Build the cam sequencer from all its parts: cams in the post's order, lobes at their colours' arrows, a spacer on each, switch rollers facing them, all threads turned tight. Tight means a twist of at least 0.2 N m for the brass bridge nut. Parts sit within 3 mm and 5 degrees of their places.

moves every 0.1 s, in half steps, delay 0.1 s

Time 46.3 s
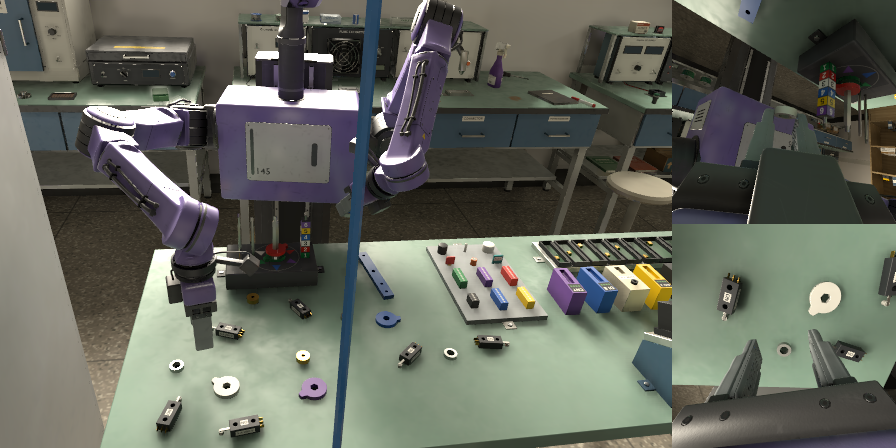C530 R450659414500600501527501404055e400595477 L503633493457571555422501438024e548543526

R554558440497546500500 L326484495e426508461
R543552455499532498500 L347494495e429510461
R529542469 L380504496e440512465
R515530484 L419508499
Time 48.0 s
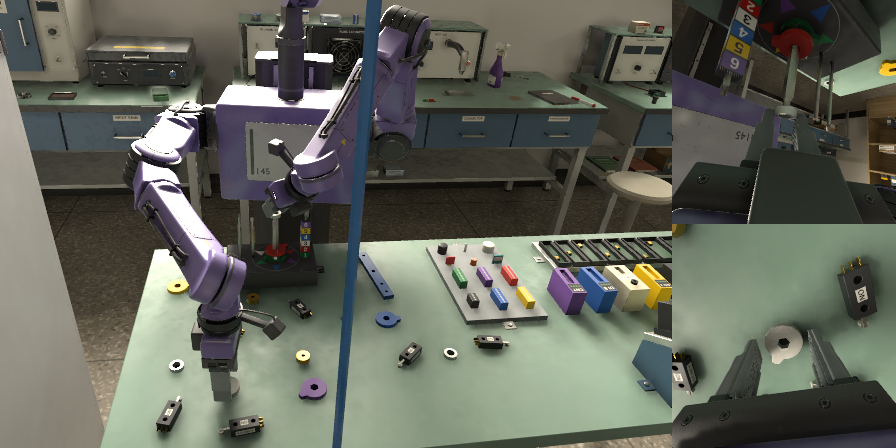C530 R459673403500600500501500400055e415606474 L471637491457571556421501438024e533547515

R501510502 L501554502
R501510502 L500570500
L500586500e470528460
L500590500
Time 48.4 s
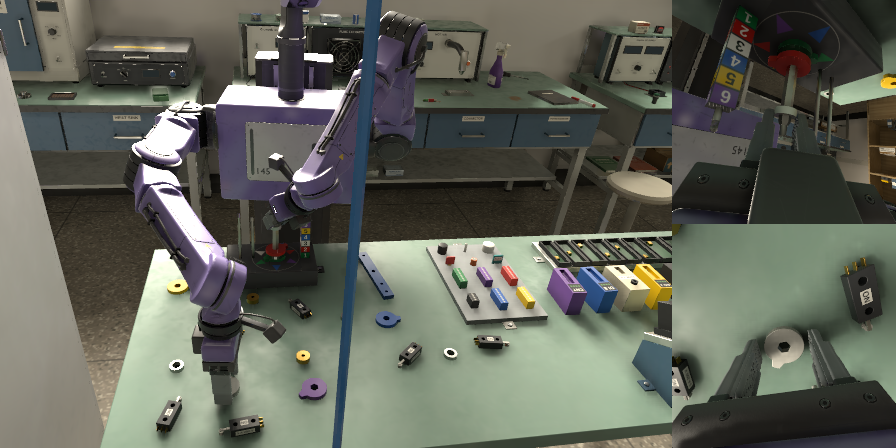C530 R460675404500600500501500400055e415607474 L471646492457570556421501438024e530550510

L500574500
R500500500 L500550500
L500526500
hold
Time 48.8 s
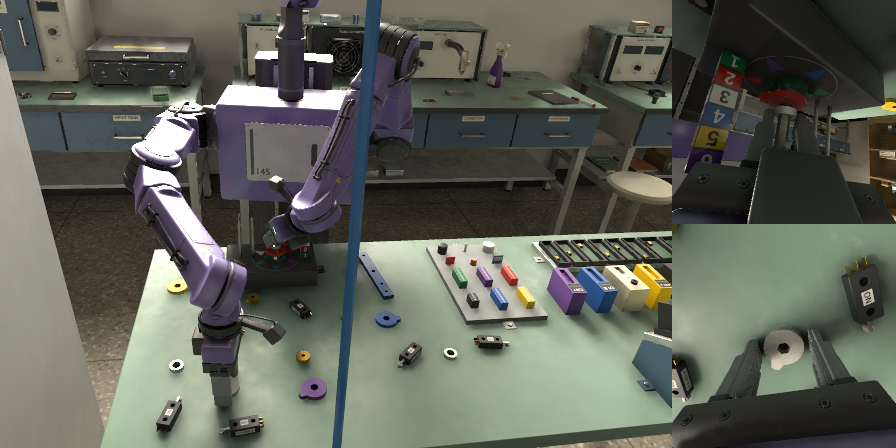C530 R460675404500600500501500400055e415607474 L471656491457571556421501438024e527554505

hold
hold
R500500500500500500460 L501502502500500500512
R500500500500500500460
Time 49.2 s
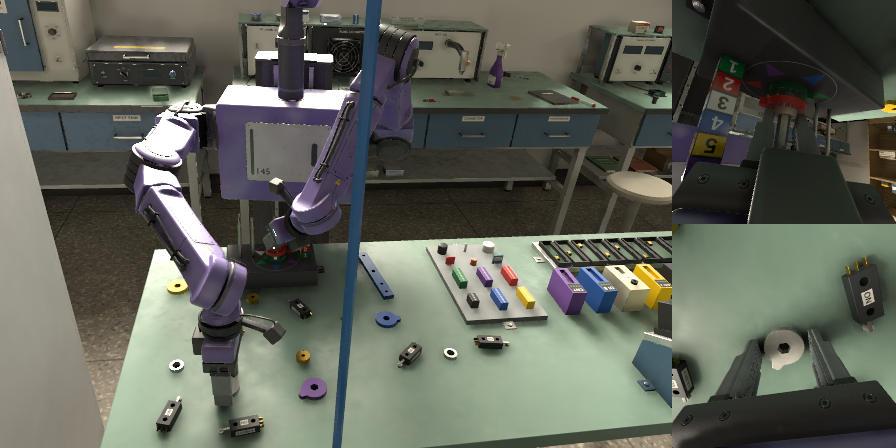C530 R460675404500600500501500400044e415607474 L471656492457571556421500438036e527554505

R500500500500500500460
R500500500500500500490
R500498500500500500490 L500498500
R500496500500500500490 L500492500
R500490500 L500484500
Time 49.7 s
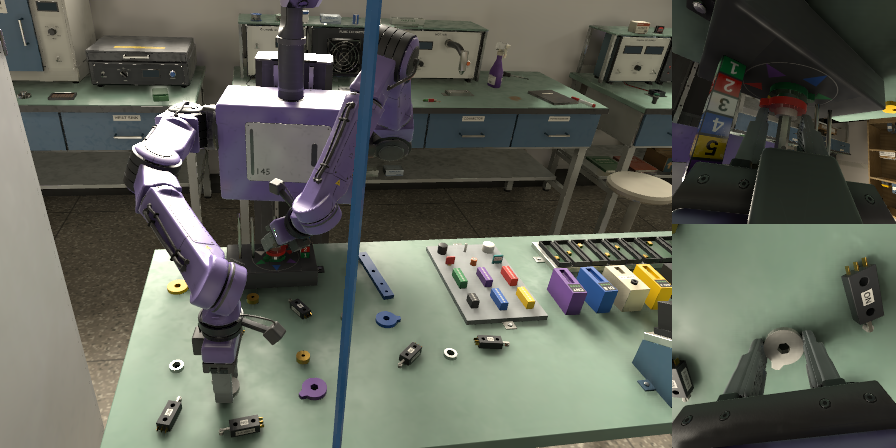C530 R460675404500600500501500400043e415607474 L471656492457571556421500438036e527554505

R500480503 L500456500
R499466508 L500428500
R501446520 L500396500e529460557
R506430534 L500380500e532458565
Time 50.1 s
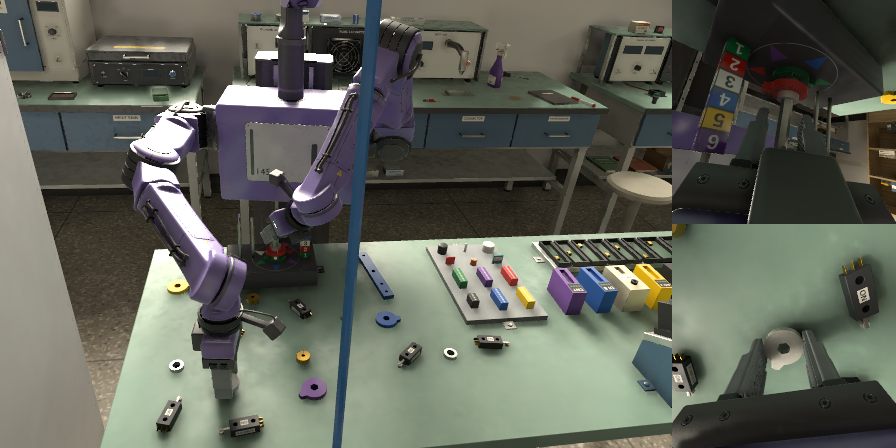C530 R460671404500600500501500400043e414605474 L471648491456571556421500438036e530550510

R508420552500498500500 L506394498
R510418569 L516422488500500500500
R513422582502496499500 L543456470499502498500
R515428590503496500500 L570482449496504495500
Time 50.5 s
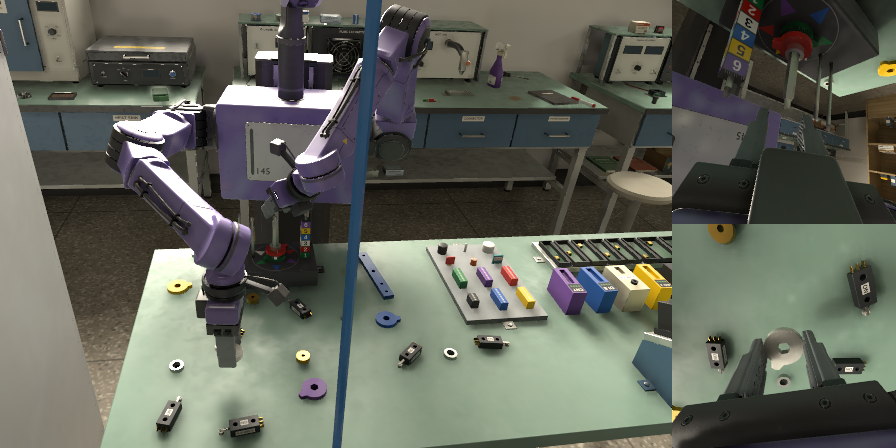C530 R461659413501600499502499400043e405595476 L473634490457571555421500438036e534546517

R515436596503494500500 L600500429489510491500
R514440602501494502500 L619512417481514487500
R514446604501494502500 L631522410474520483500
R515448606501494502500 L635526406470524481500e501508486
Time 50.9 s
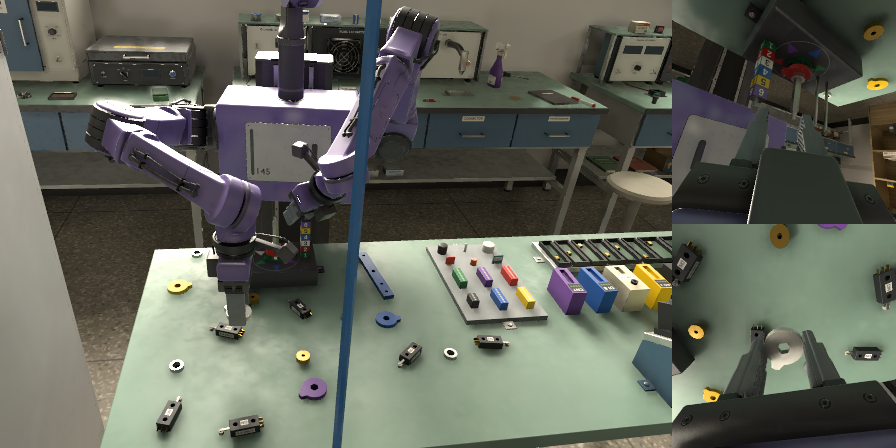C530 R463649428500600499505499400043e397588480 L489634478464577552418500443036e538547515

R515454609503494500500 L638530403467526478500
R517456610503494500500 L637534402466526479500
R517460610 L637538402464526481500
R518462612501494502500 L636540403463526482500
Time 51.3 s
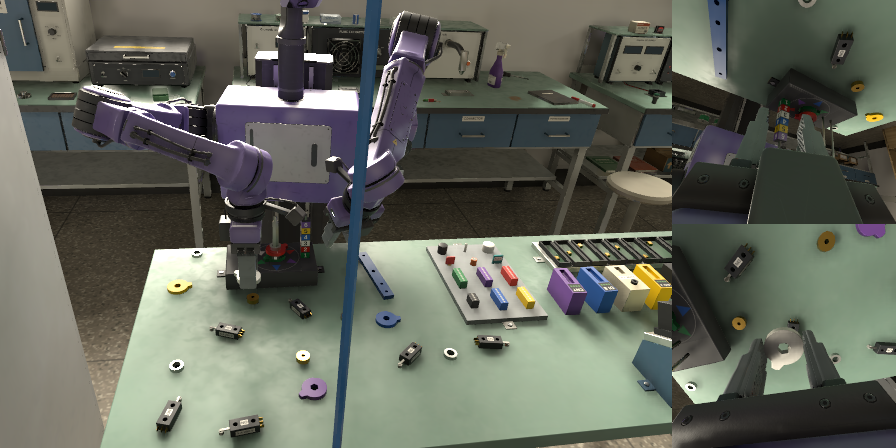C530 R465642445500600500509500400043e391583484 L510639464478588542411500454036e539549512

R518464612 L637544404461526483500
R516468613501494502500 L637548404461526483500
R516470613502494499500 L635552406461526486500
R516472613502494499500 L633556406461526486500
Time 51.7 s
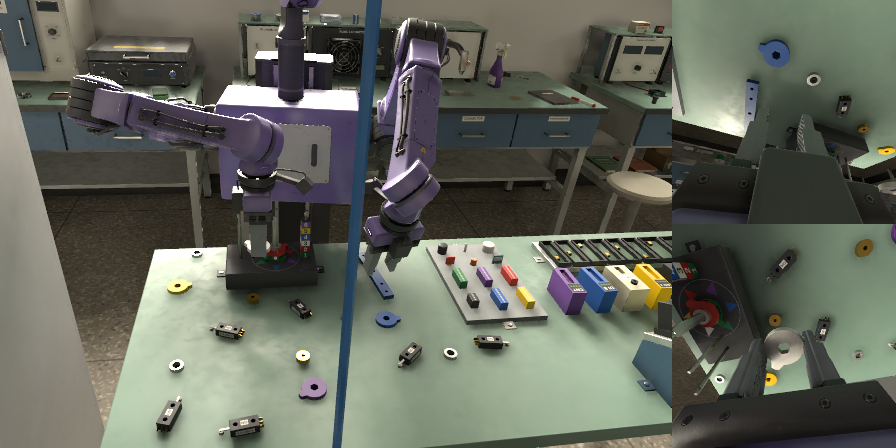C530 R468637462500600500511500401043e388579487 L531646449490596526406499466036e542551508

R518476615502494499500 L631564407461526489500
R518478615 L627572408461526489500
R517484610501496502500 L619584415467522492500
R515490599 L606592424472518492500
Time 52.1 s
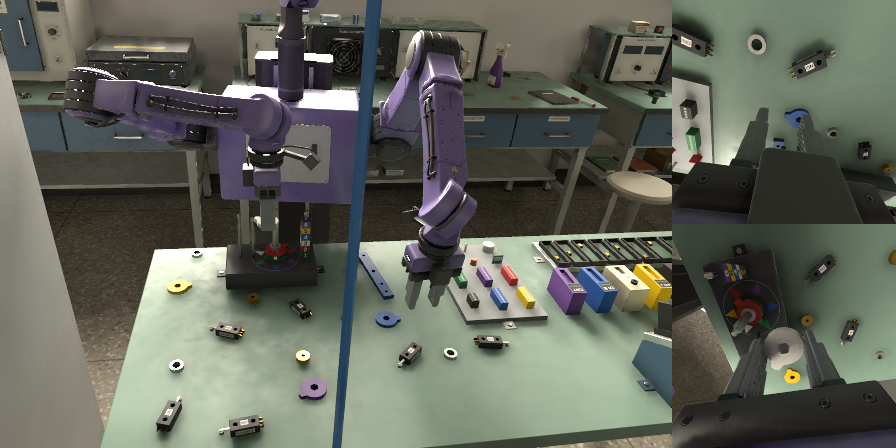C530 R470633479500600499514499401043e387576489 L550656436497600508402499479036e549556502

R512498577 L580590443
R508504554 L552580462489506496500
L525554480
R502504514
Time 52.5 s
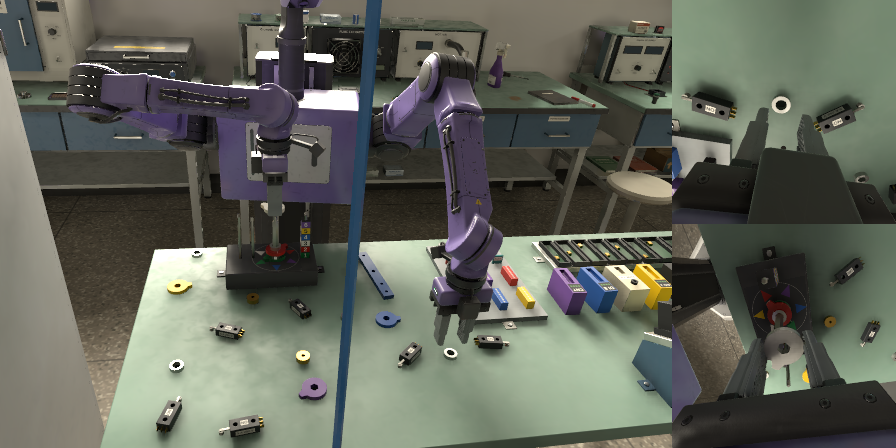C530 R472633489499600500515500401043e388575489 L561669429499600501401500484036e554564496

hold
hold
hold
R500500500
R500502500 L500502500
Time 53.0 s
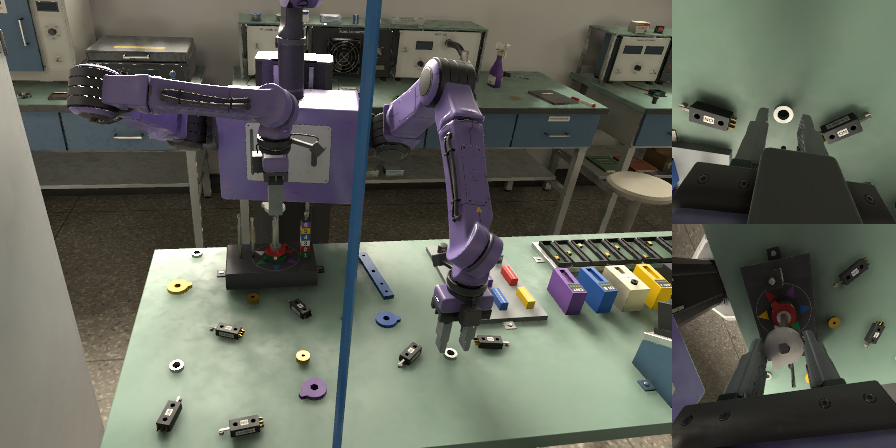C530 R472634490500600500515500401043e388576489 L561670428500600500401500484036e554565495

R500510500499502498500 L500506500
R501520502500504497500 L500512500
R501528502 L500518500
R500532500 L500520500499502498500
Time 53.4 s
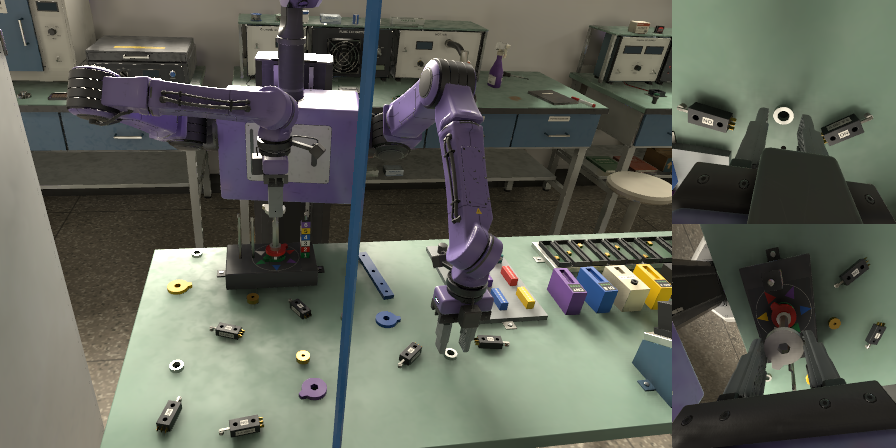C530 R472636490501600500513500401043e388577488 L561672428500600500401500484036e554565494

R500534500 L500518500
R500538500 L500514500
R500548500 L500512500500500500500
R500562500 L500510500
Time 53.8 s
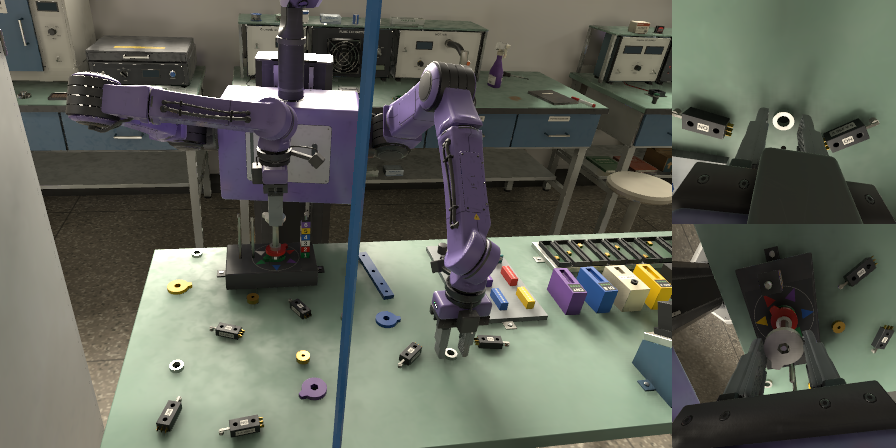C530 R472642490501600500513500401043e388579487 L561674428501600500401500485036e554566494

R500576500 L500508500
R500582500
R500568500
R500548500
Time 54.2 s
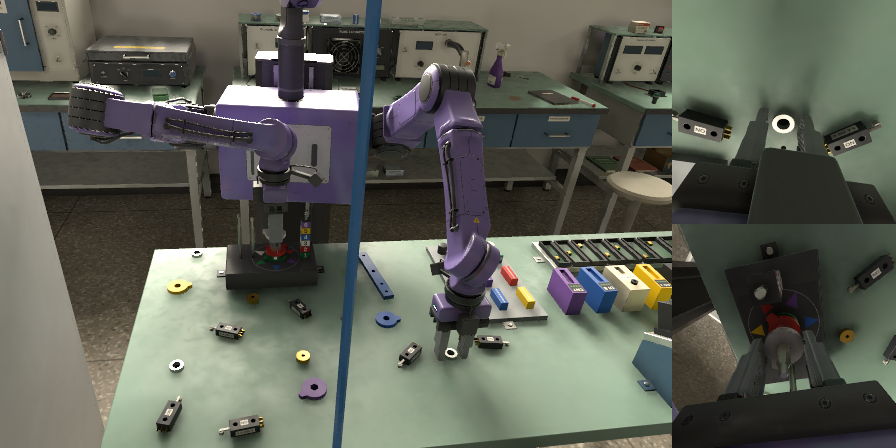C530 R472653490501600500513500401043e389584484 L561675428500600500401500484036e554567493

R500526500
hold
hold
hold
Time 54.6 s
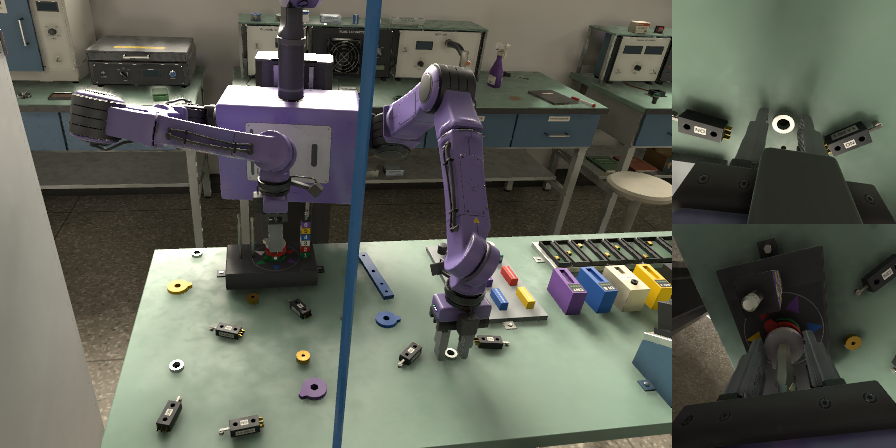C530 R472657490501600500513500401043e389585483 L561675428500600500401500484036e554567493

hold
R500500500498500501510 L500500500500500500464
R500500500498500501509
hold
R500500500500500500500
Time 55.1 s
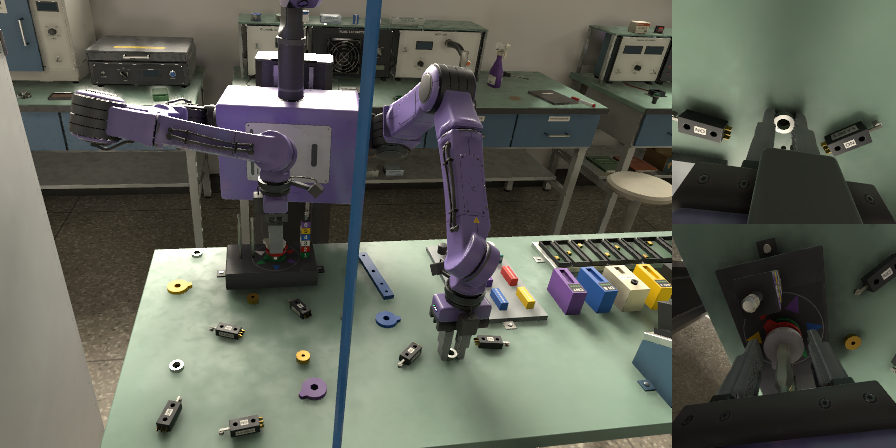C530 R472657490500600500513500401052e390585483 L561675428500600500401500484022e554567493

R500496500 L498496501
R500492500 L498492501
R498472501 L492472507
R498442501 L482446513
R500412500 L461420529
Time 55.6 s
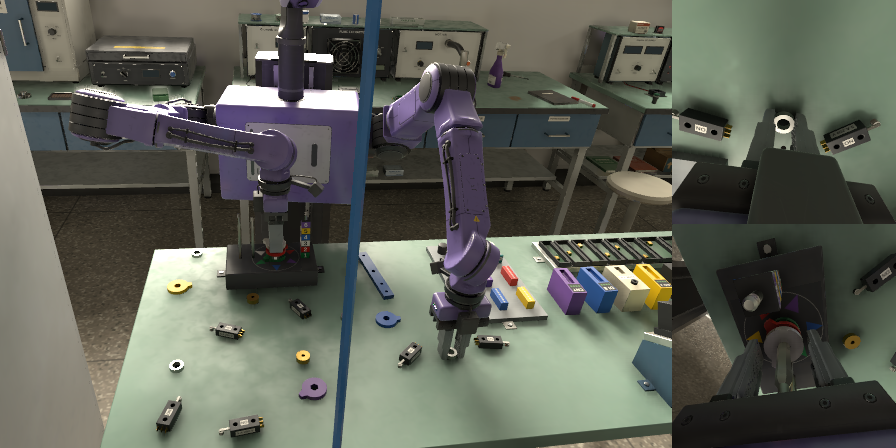C530 R472655490500600500513500401052e389584484 L561673429500600500401500484022e553565495

R498388501 L433400548
R498394494 L408398567
R494418481 L388404579
R486456454 L379416587
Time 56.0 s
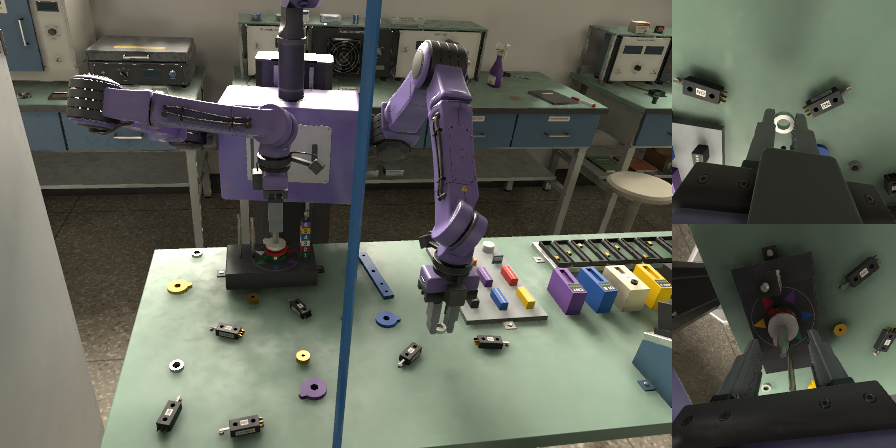C530 R472639489501600500513499401052e388577488 L550659435500600499401500484022e547553506

R476490418 L372426591
R468516384 L369434593
R463536363 L366440596
R459550353 L366448599e476466585
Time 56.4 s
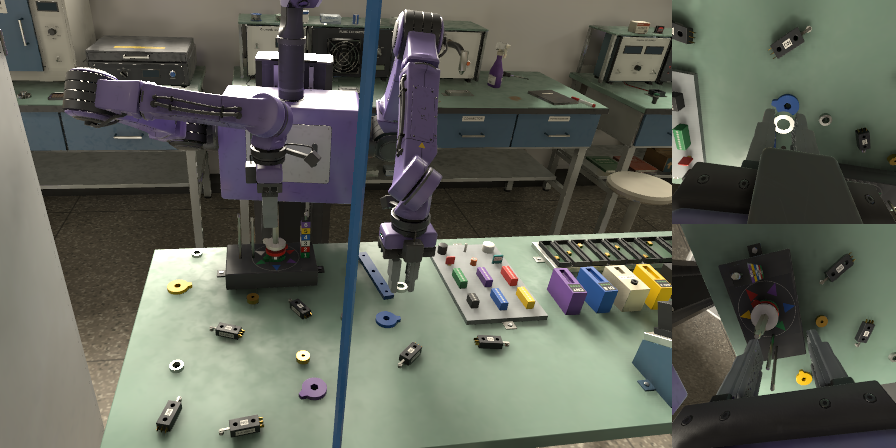C530 R469637477501600500513500401052e385578489 L531647449501600499401500484022e537544520

R458562351 L364454600e535480562
R462566368498500501500 L363456598501502502500e571490536
R473562399 L363458598501502502500e571498518
R483548435 L362460597e545500509
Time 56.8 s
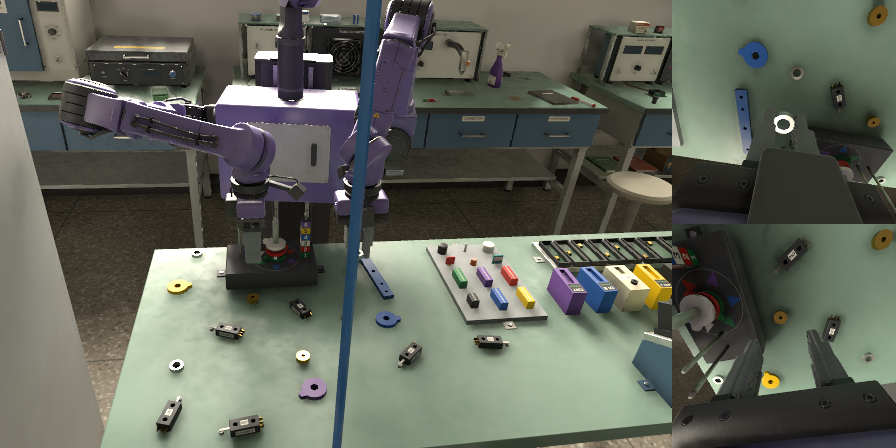C530 R463646456501600501513501401052e385584486 L510640464501600500401501485022e542542529

R490530467498500501500 L359464600e518502500
L357468601e505506485
L357474601e498510464
R500502497 L375484591e493514453
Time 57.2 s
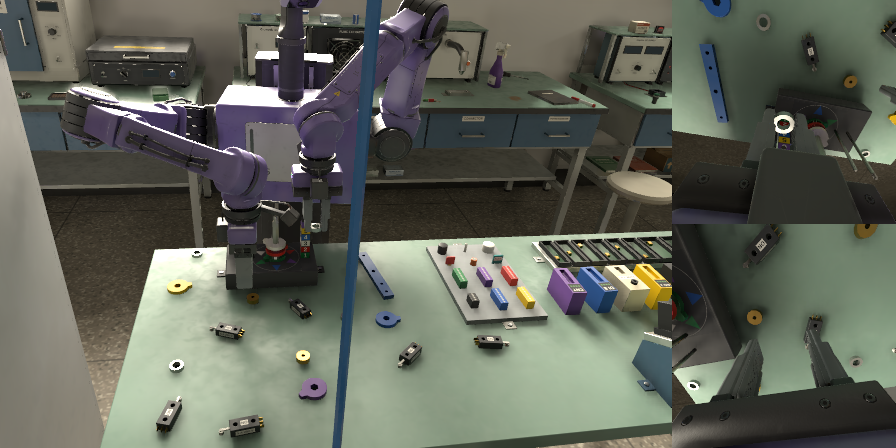C530 R461650450500600500513500401052e386585485 L489635478501600499401501485022e543542528

L399494573e489516451
L429502549e489514460
L458504528
hold
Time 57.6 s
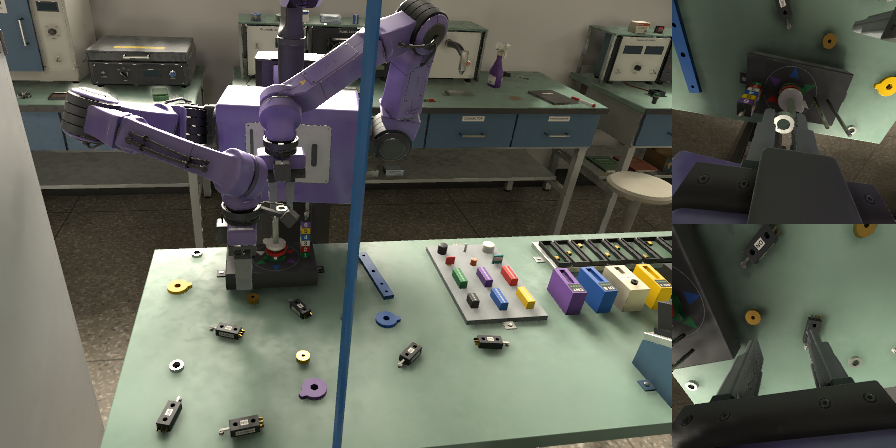C530 R461651449500600500513500401052e386585485 L473634489501600500401501485022e541544522

hold
hold
hold
L500510500
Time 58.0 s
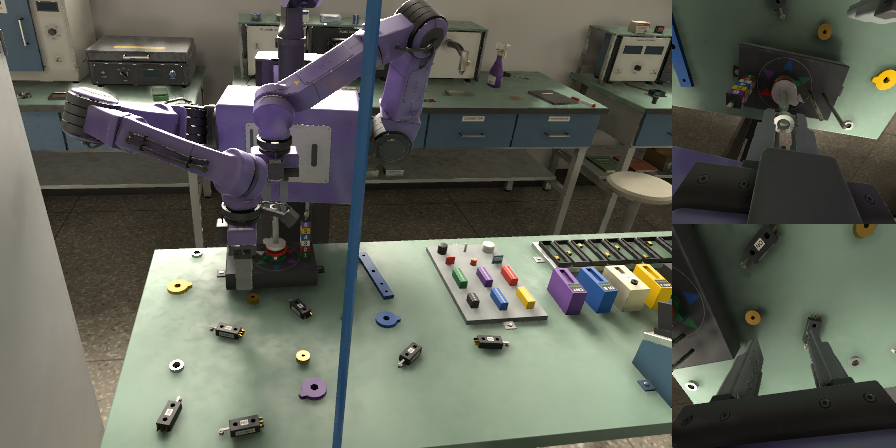C530 R461651449500600500513500401052e386585485 L472634490500600500401500485022e541544521

L500520500e503508482
L500530500e503512473
L500532500e504514468
L500532500
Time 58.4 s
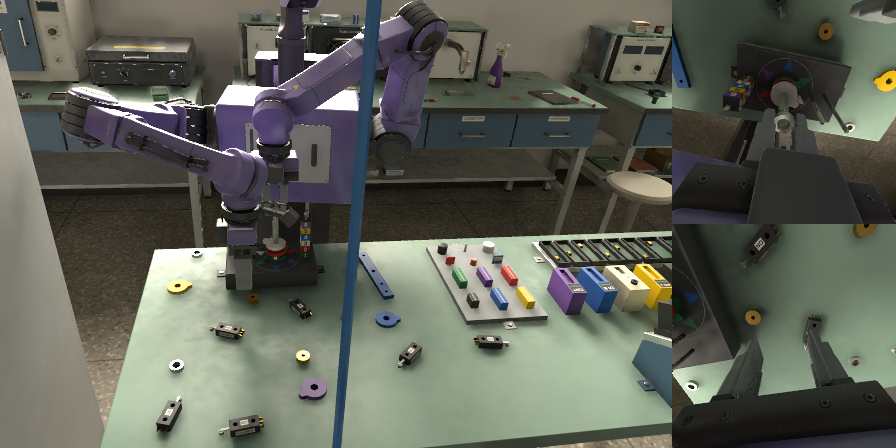C530 R461651449500600500513500401052e386585485 L472638490500600500401500485022e542546518

L500534500
L500542500
L500552500
L500566500
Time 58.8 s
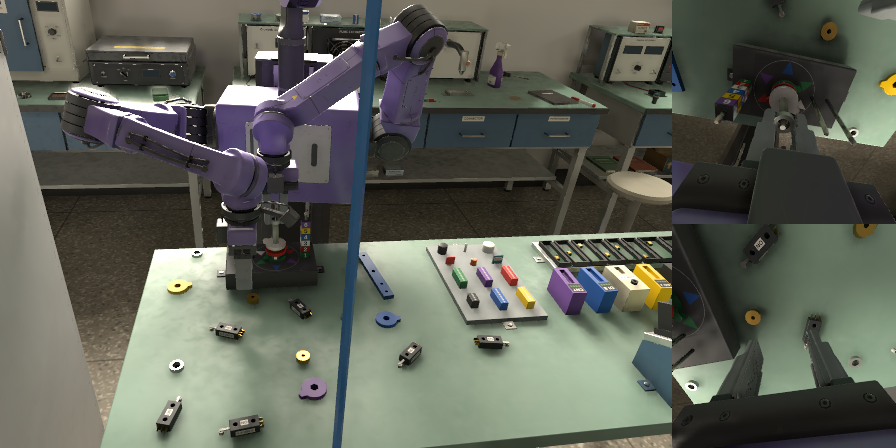C530 R461651449500600500513500401052e386585485 L472644490500600500401500485022e540547515

L500572500
L501562502
L500544500
hold
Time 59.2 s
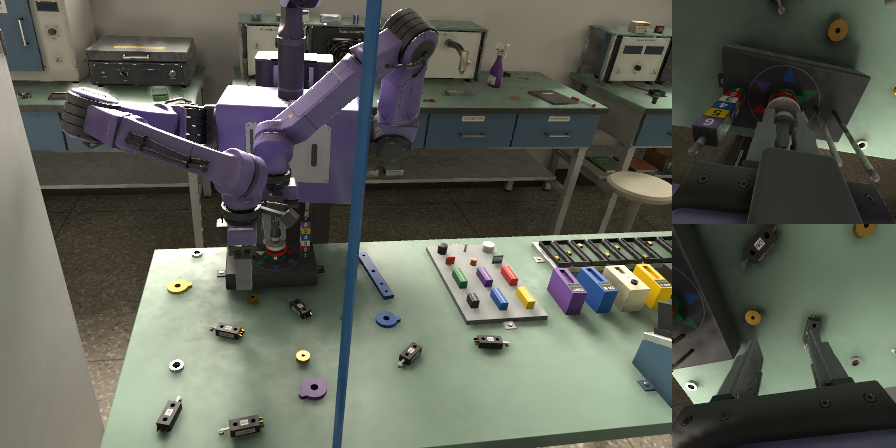C530 R461651449500600500513500401052e386585485 L472653490500600500401500485022e535548512

hold
hold
hold
R500500500500500500503 L501500502500500500513
hold
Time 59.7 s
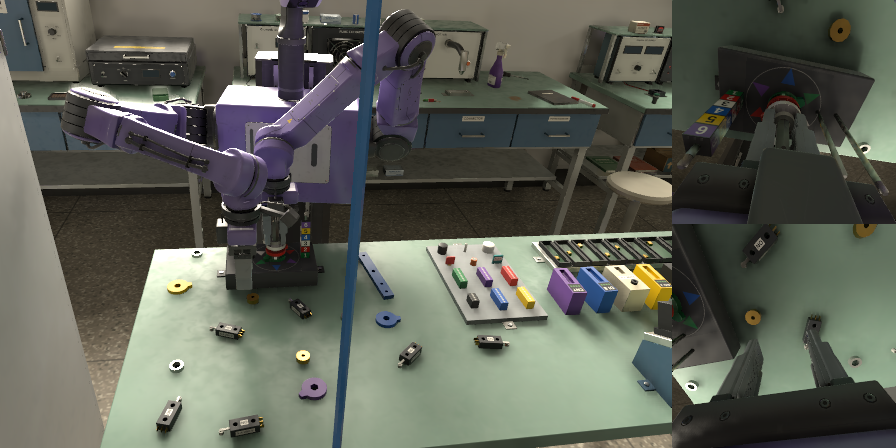C530 R461651449500600500513500401052e386585485 L472655490500600500401500485022e534548512

hold
L500500500
hold
R504496502 L500494500
R510494502 L500484500e513500499
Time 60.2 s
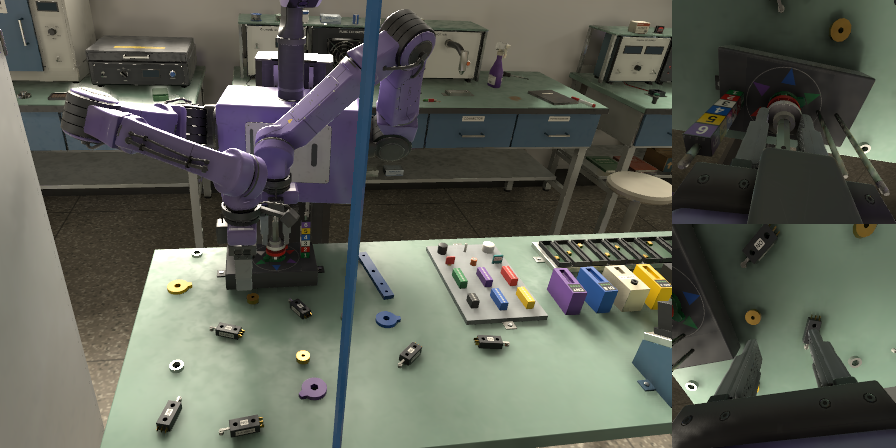C530 R461651449500600500513500401055e386585485 L472655490500600500401500485035e534548512

R524492500 L500456500
R538494501 L500426500
R558500500500504497500 L500402500e548488525
R574506499500508494500 L503394500e557496514
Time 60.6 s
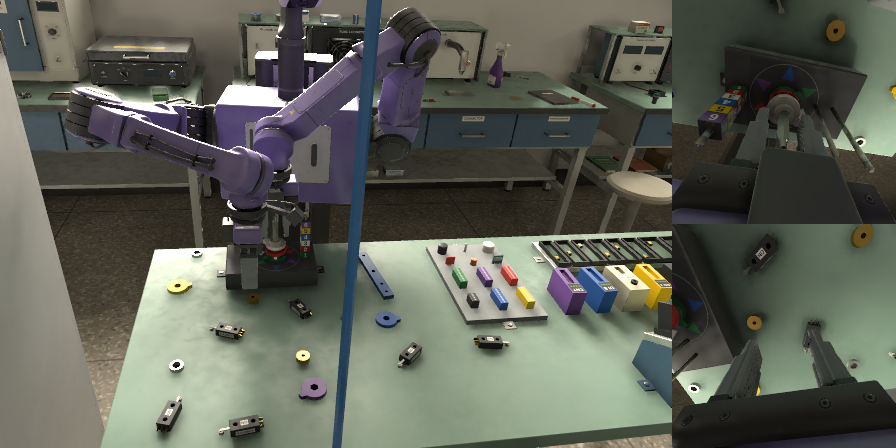C530 R466650449500600500513500401055e390585483 L472646490500600500401500485035e539547514

R587510499501516489500 L520414496e562502507
R595514499501522483500 L543442489e571508505
R601518500502528477500 L581466477e598522497
R603520500499532474500 L616482468e622532503
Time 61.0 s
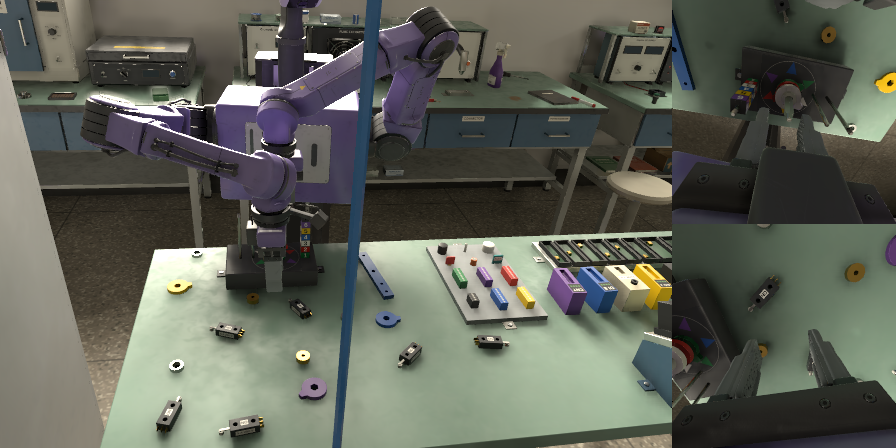C530 R480652449507600501503500400055e398588480 L477634488500600500401500485035e550548516

R603522500498534473500 L644492462e641542512
R605522501496536471500 L659498460e653562517
R603524500496536471500 L666504459e654574527
R603524500493536471500 L667508457e648588536
